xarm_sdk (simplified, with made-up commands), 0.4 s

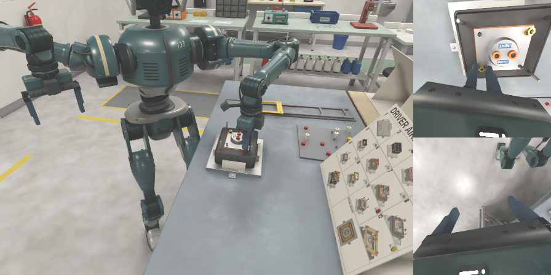R 250 -379 235, 0 0 -100, -18 98 0, 110. L 456 152 88, 0 -1 -100, -56 83 -1, 18. Base. Camera 1041 -309 604, -74 38 -56, 46 89 1
right.set_servo_cartesian([249.8, -379.0, 234.9, 180.0, -0.2, -169.5])
right.set_gripper_position(850)
left.set_servo_cartesian([455.6, 152.4, 87.5, -179.6, -0.1, -145.8])
left.set_gripper_position(141)
base.move(0.0, 0.0, 0.0)

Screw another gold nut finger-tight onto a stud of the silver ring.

right.set_servo_cartesian([249.8, -379.2, 234.9, 180.0, -0.2, -169.5])
left.set_servo_cartesian([455.6, 152.4, 87.8, -179.5, -0.2, -91.0])
base.move(-0.1, 0.1, 0.0)
